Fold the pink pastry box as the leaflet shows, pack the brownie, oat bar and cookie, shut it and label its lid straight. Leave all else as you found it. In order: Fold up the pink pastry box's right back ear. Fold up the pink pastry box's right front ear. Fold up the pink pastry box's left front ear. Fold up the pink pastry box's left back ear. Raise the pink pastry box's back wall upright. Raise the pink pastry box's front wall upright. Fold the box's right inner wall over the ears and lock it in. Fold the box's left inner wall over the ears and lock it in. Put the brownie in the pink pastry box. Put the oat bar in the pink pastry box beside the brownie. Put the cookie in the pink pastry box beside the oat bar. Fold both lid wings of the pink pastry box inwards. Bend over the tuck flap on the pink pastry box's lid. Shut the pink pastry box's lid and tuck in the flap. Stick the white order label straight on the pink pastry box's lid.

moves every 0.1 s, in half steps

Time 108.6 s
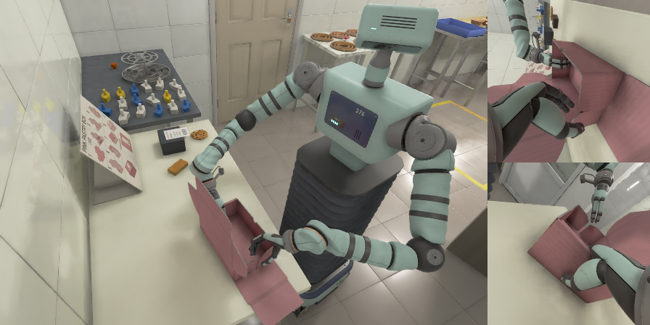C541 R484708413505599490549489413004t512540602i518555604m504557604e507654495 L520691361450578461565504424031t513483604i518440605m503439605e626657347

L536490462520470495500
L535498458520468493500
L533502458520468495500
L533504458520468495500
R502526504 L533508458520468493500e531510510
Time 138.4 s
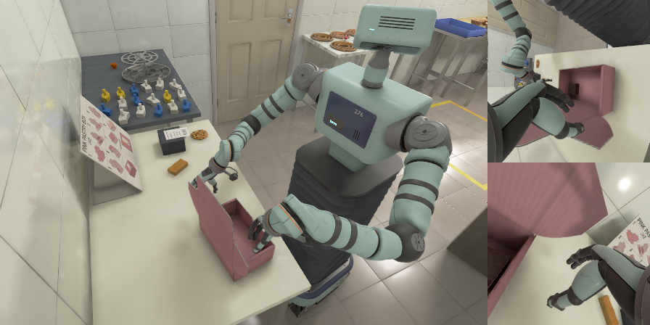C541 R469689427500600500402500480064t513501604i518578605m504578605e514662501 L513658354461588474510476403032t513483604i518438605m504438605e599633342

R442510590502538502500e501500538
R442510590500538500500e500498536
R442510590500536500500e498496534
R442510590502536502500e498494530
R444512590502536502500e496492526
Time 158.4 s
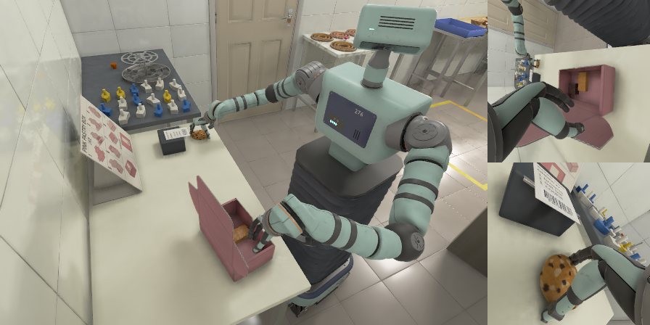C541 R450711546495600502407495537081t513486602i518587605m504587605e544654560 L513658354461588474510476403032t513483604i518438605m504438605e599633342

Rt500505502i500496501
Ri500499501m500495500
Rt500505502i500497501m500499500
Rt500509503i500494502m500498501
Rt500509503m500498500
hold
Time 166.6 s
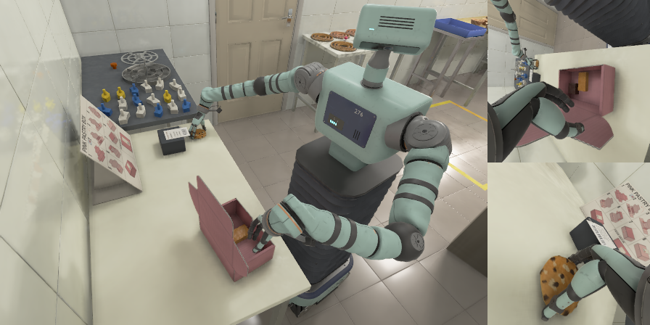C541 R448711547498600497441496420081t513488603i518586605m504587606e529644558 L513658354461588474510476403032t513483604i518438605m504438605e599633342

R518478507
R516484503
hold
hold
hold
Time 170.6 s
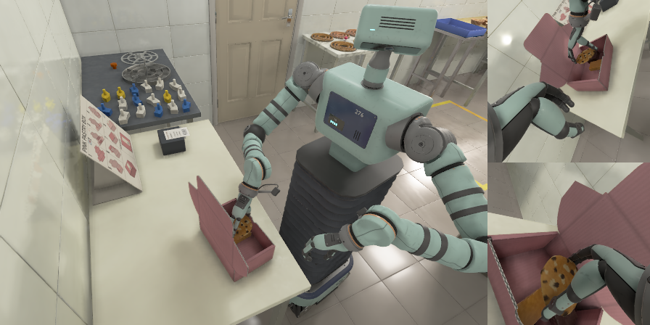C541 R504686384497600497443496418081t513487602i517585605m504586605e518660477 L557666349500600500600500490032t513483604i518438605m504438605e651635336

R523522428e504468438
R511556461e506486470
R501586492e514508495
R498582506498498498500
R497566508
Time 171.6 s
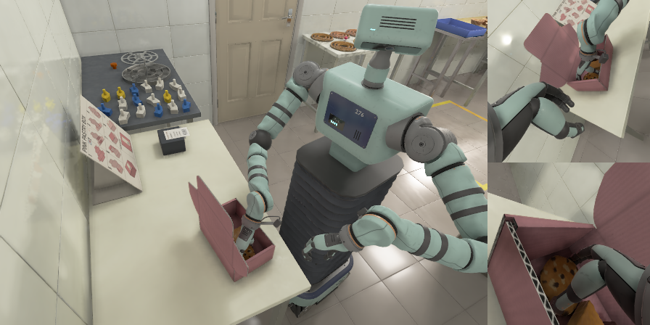C541 R507710374498600497444496417081t513487602i517585605m504586605e523659469 L557666349500600500600500490032t513483604i518438605m504438605e651635336

hold
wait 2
R498498506 L498498504
L498498506
hold
hold
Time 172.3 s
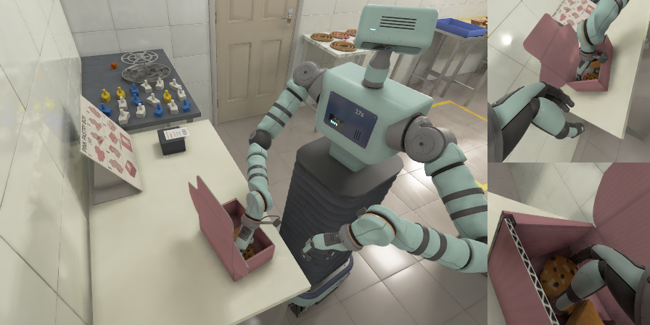C541 R507710374498600497444496417081t513487602i518585605m504586605e522659469 L557666350500600500600500490032t513483604i518438605m504438605e651635336

hold
Rt499506502i500497501m500498500
Rt500501500i500499500m500499500
Rt500499500i500501500m500501500
Rt500499499i500502500m500502500
Rt500497498m500503500
Rt500497498i500504499m500505499
Ri500506497m500506498
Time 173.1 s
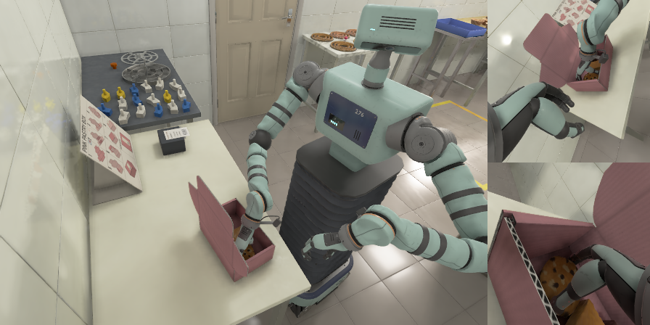C541 R507710374498600497444496417081t513483600i518589604m504590605e522659470 L557666350500600500600500490032t513483604i518438605m504438605e651635336

Rt500501500
Rt500502501
R500496504i500504498
hold
hold
hold
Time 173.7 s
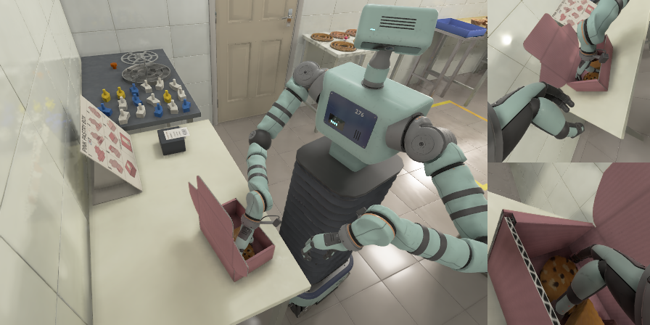C541 R507710375498600497444496417081t513485601i518590604m504594603e522659470 L557666350500600500600500490032t513483604i518438605m504438605e651635336

hold
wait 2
R500452502t500505503i500494502m500494502 L484492507494514502500t500505500i499495500m500495500
R500408502t499511504i500488502m500489502 L467488510488528503500t500511500i499489500m500489500e458514497
R500396504t500512503i500487501m500488501 L461488511488532503500t500511500m500489500e450514497
R496402506t500510501i500491499m500489500 L461488511488532503500e452510497
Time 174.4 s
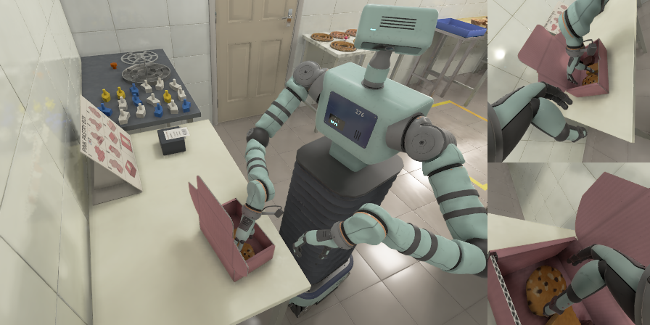C541 R507695375498600496444496417075t513493604i517578606m504584605e519657470 L551664351498600494597501474049t513491605i517429605m504429606e644637335

R493424511502490504500i500499499m499489500 L463488511486534503500
R487448515503476508500t500505500i500497500m499494500 L465488510488534505500
R483464517503470510500t500506500m500496500 L465490510488532505500
R481472521505468512500m500499500 L464490508488532505500
R480476523505466512500t500515500i500491500m500495500 L464490508488532503500
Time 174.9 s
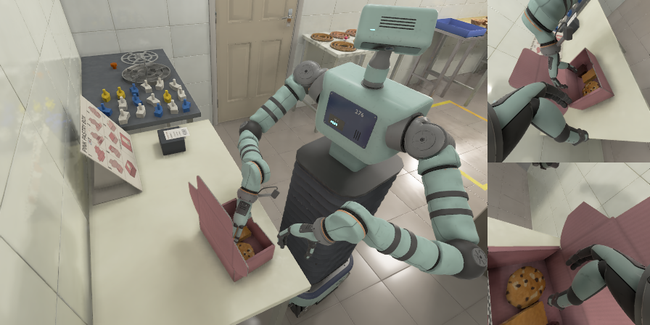C541 R503681378491600498463495407058t513503604i517573605m503574605e512651474 L540662353491598484583499445055t513495604i517428605m504427605e631638335

R480476523505466510500t500504500i500498500m500499500 L466490508486532503500
R480476523505466510500t500499500i500502500 L466490508486532505500
R482476525503466510500 L466490508488532505500
R482478525503466510500 L468490506488532503500
R482478525505466510500 L468490506488534503500
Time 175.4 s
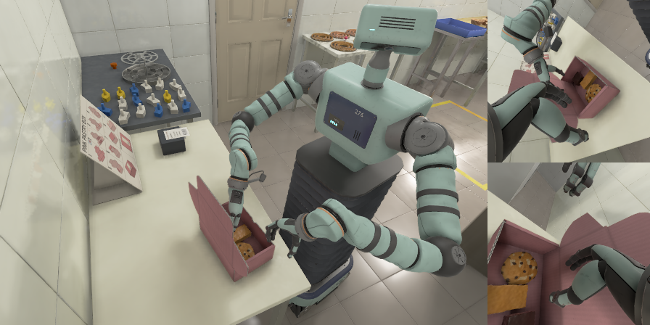C541 R497676384481598497495496400054t513506604i517573606m503573605e504646481 L530660354482596477562493422055t513495604i517428605m504427605e620637336

R480476527505466512500 L468490506488532505500
R480478529503466512500 L470492504486532505500
R480478529503466510500 L470492504486532503500
R482478527505466510500 L470490502488532503500
R480478529505468510500 L470492502488532505500
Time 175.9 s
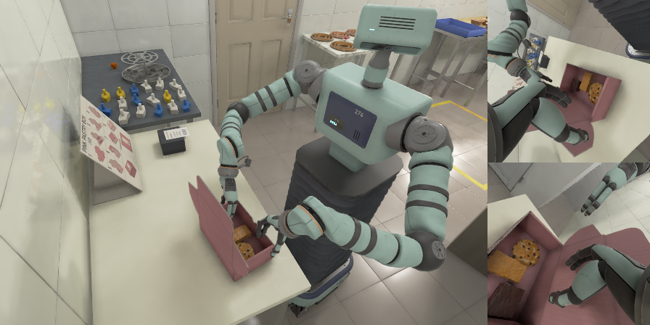C541 R490670392472596493531502405054t513506604i517573606m503573605e498638489 L520658354469592474532484407055t513495604i517428605m504427605e606635339

R480478529505468510500 L470492502488532505500e457498517
R480478529505466512500 L470492500486532503500
R480480531505466512500 L474492500488530503500
R478480534505466510500 L484494501492518503500
R478478534503466510500
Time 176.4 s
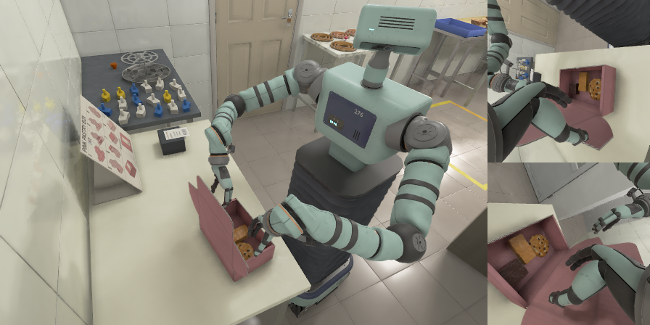C541 R485665399466593487557509418054t513506604i517573606m503573605e496634493 L513658354461588474510476403055t513495604i517428605m504427605e599633342

R480478533503466512500
R480480533505466512500 L504496502500500500500
R476480532505466512500
R474480534505468512500
R476480534505468510500
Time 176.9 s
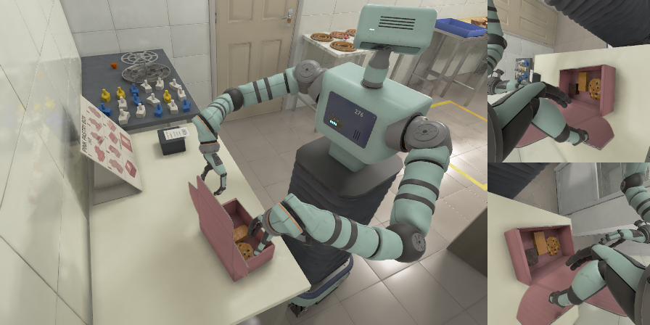C541 R478660408461590478578519441054t513506604i517573606m503573605e494630498 L513658354461588474509476403055t513495604i517428605m504427605e599633342

R478480532505470510500
R487486521502480506500
hold
hold
R502498500
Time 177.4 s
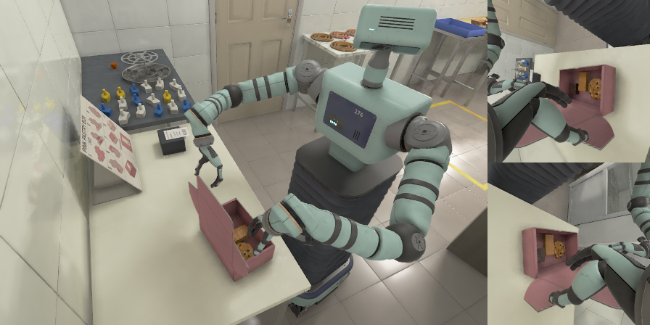C541 R474657412462588473586523454054t513506604i517573606m503573605e493627499 L513658354461588474510476403055t513495604i517428605m504427605e599633342

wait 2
L502496500
R504498500
L504496500
R502496502500500502500
R502496502
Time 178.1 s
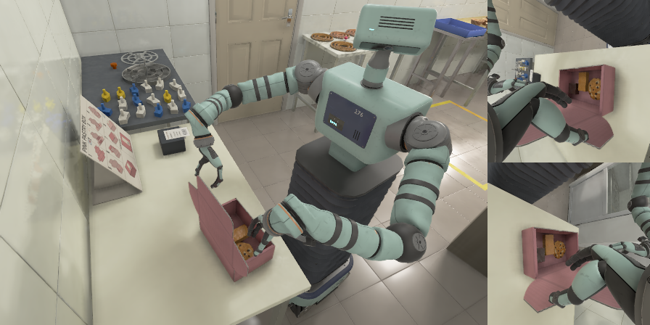C541 R474658412461588474585524454054t513506604i517573606m503573605e493627499 L513657354461588474510476403055t513495604i517428605m504427605e599633341

hold
R487502491 L485502491
R458512473502496502500 L456512473498504500500
R454526467504490502500 L450526471496510498500
R472540476506486504500 L469540486494514494500
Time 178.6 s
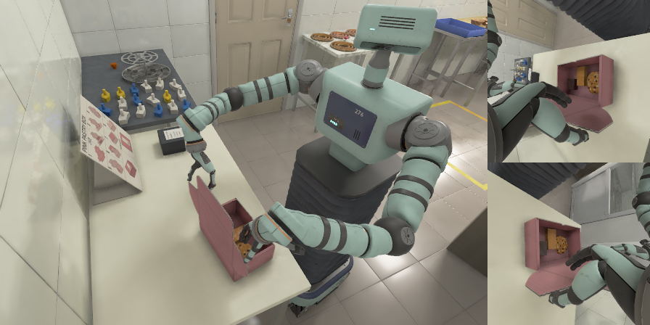C541 R468661407462589474587525458054t513506604i517573606m503573605e494627490 L506661349461588475506475403055t513495604i517428605m504427605e592631345

R493538486504494502500 L486538499496506496500
R505526492500508496500 L494526506504492500500
R510512495495522492500 L501512510510480501500
R512500499491530489500 L505500512514470503500
R512494499489532487500 L505494512514466505500
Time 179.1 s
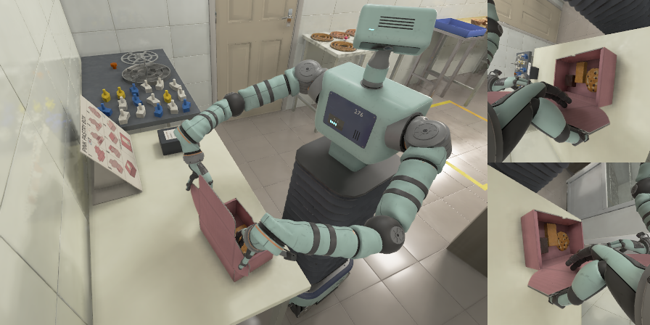C541 R468668405464590477583520448055t513505604i517573606m503573605e495631489 L504668350464590476516480403055t513495604i517428605m504426605e591635348

R512492499489534487500 L505494510514466505500
R512492501491534487500t500501500 L505492510516466505500
R510492501491534487500 L505492510516466505500t501498500
R510492501489534487500 L505492510516466503500m499501499
R512492501491534487500t501502501 L505490512516466503500
